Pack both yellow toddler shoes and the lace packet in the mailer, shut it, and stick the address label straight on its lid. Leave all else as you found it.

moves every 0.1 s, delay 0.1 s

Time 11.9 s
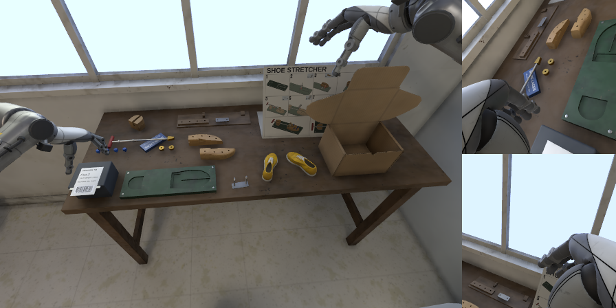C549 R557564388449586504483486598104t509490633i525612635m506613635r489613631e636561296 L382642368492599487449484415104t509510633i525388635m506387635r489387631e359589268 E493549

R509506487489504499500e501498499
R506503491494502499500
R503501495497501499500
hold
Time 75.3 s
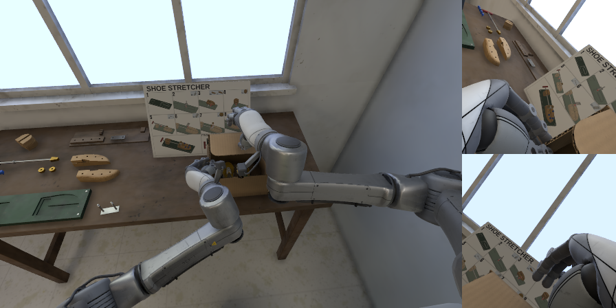C549 R502615372478584550468446578053t513517634i525585636m507586635r489586631e608599308 L480642367529543585595481477000t517459635i525443635m507443635r488444631e427638264 E493549

R498509506484508493500e481487523 Lt502481493
R499508506484508494500e482486521 Lt502481493
R499508507484508495500e482488519 Lt502481493
R500508508484509495500 Lt502481493
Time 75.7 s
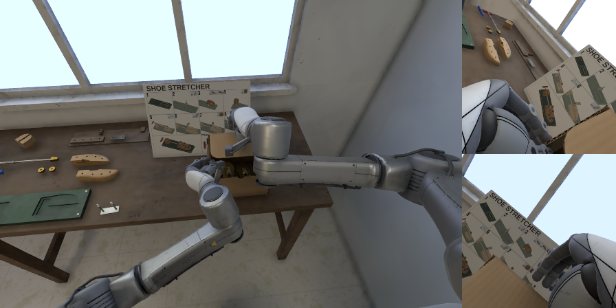C549 R502620374491595530474468591055t513514634i525585636m507586635r489586631e600594317 L480642367529543585595481477000t517459635i525443635m507443635r488444631e427638264 E493549

R500509508483509496500t500498501 Lt502481493
R500510509483508496500 Lt502481493
R499511510486507497500t500501501 Lt502481493
R499513511490505498500t500503500 Lt502481493
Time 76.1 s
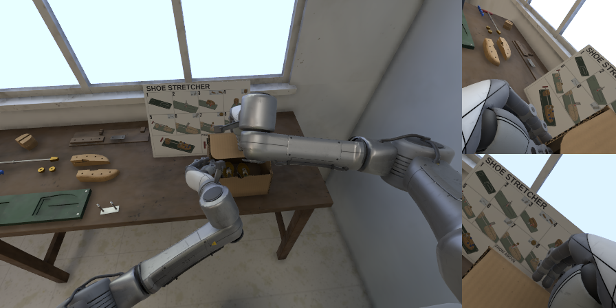C549 R503624377499600507484493599058t512511634i525585636m507586635r489586631e593590323 L480642367529543585595481477000t517459635i525443635m507443635r488444631e427638264 E493549

R499509508495503499500t501504500 Lt502481493
Rt501506500 Lt502481493
Rt501507500 Lt502481493
Rt501508500 Lt501481493
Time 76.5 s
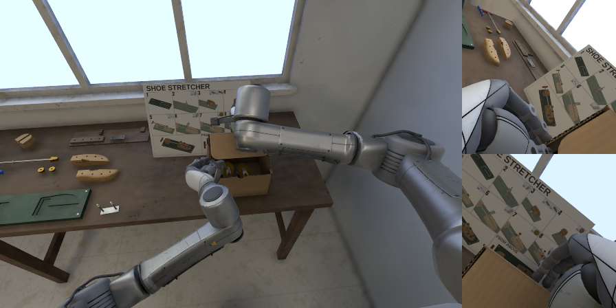C549 R503627380500600499488501599059t512511634i525585636m507586635r489586631e589590325 L480642367529543585595481477000t517459635i525443635m507443636r488444631e427638264 E493549

Rt501509500 Lt501481493
Rt500502500i500497500m500498500r500498500 Lt501488496i500502499m499504498r500502499
Rt500500499i500495499m500495500r500495500 Lt500497499i500501500m500501500r500501500
Rt500499499i500494499 Lt500501500i500499500m500499500r500499500
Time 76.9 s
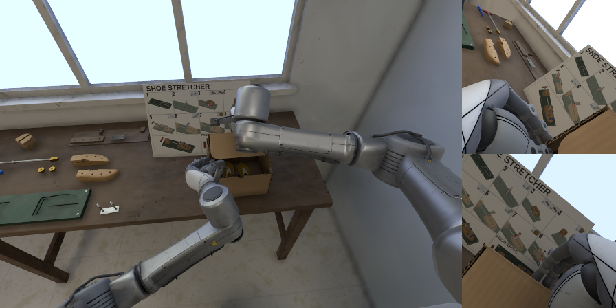C549 R503627380500600499488501599056t512512634i525584636m507584635r489585631e589590325 L480642367529543585595481477001t517459635i525443635m506443635r488444631e427638264 E493549

Ri500495500m500495500r500496500
Rm500495500r500496500 Li500499500m500499500r500499500
Rt501508500i499500500m499500500r500496500 Lt500500499i500498500m500499500r500498500
Rt501512500i500499499 Lt500503500i500496500m500496500r500496500
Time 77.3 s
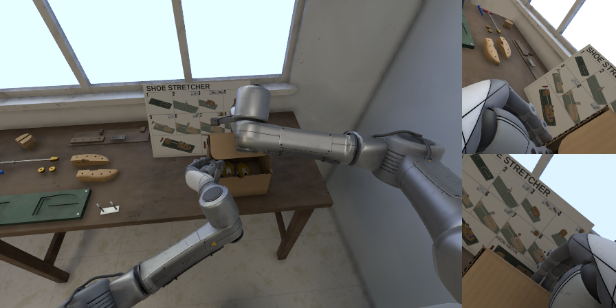C549 R503627380500600500488500599054t512509633i525580636m507579635r489579631e589590325 L480642367530543585595480477004t517461635i525442635m507441636r488442631e427638264 E493549

Rt501511500m500500499 Lt499507499i500492500m500490499r500491500
Rt501510500i500496500m501497500r499498500 Lt499509500i500490501m500488500r500491500
Rt500508500m501496500r500499500 Lt499508499i500490500m500490500r500490500
Rt500508500r500499500 Lt499504500r500493500
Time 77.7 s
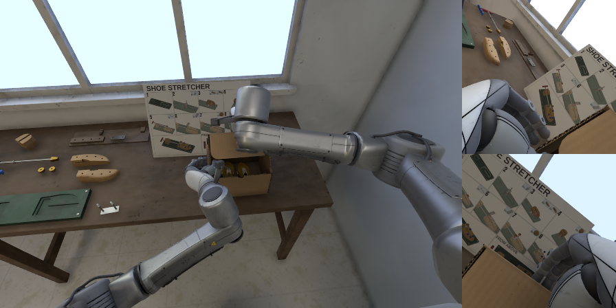C549 R503627380500600500488500599051t512513634i525580635m507580635r489577631e589590325 L480642367530543585595480477021t515469634i525432635m507430635r488433631e427638264 E493549

Rt500507499r500499500 Li500497500
Rt500507499
Rt500507499
Rt500507500 L499497496499500500500
Rt499507500r500499500 L498492487496500499500
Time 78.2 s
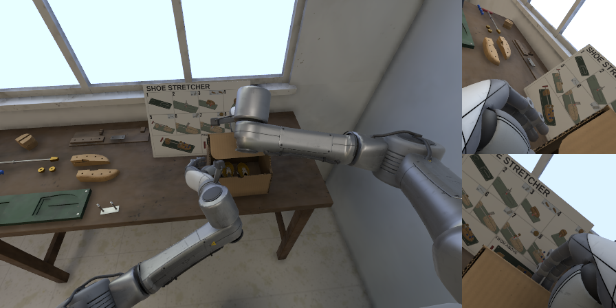C549 R503627380500600500488500599050t513514634i525579635m507580636r489577631e589590325 L480642367530543585595480477028t515471634i525428635m507427635r488427631e427638264 E493549

Rt499507500 L495485480492500499500
Rt499507499i500497499 L485479481487500498500e499500499
Rt499506499r500499500 L476479487484499496500e498497505
Rt499508499i500494499m499495499 L470484499484496493500e502496511
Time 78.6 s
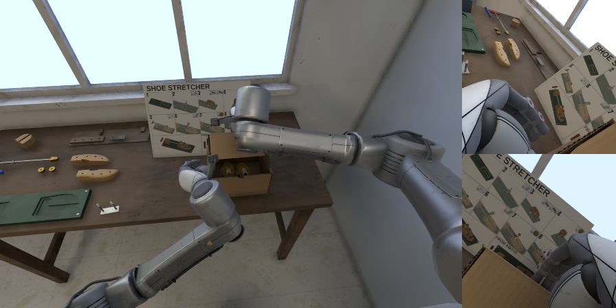C549 R503627380500600500488500599049t513514634i525579635m507579636r489577631e589590325 L476636360531554578595475480028t515471634i525428635m507427635r488427631e427639262 E493549

Rt499508500 L469489511486492490500e507495515
Rt499508500r500498500 L471494520488490488500
R500502497502500500500t499508500m500496499r500499500 L472498523490489487500
R502507491509500501500t499508499 L470501523491489487500
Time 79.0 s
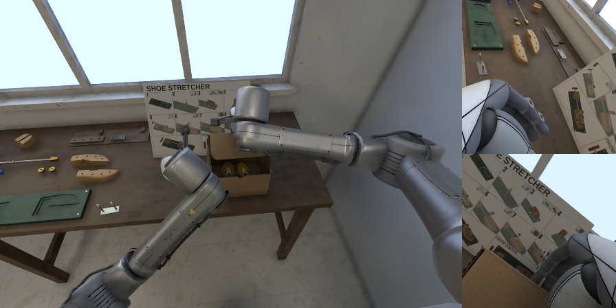C549 R503627380500600500488500599047t513515634i525578635m506578635r489576631e589590325 L464633365533563570591458496028t515471634i525428635m507427635r488427631e429638267 E493549

R503512484515501502500t499509499r500499500 L466502520492490486500e502493516
R503516481519500502500t499508499 L461505515492493484500e493495510
R502518481519500502500t498507499 L456508509493496482500e486497503
R502520482520500502500t498507499e510525477 L451512502494500482500e469498494
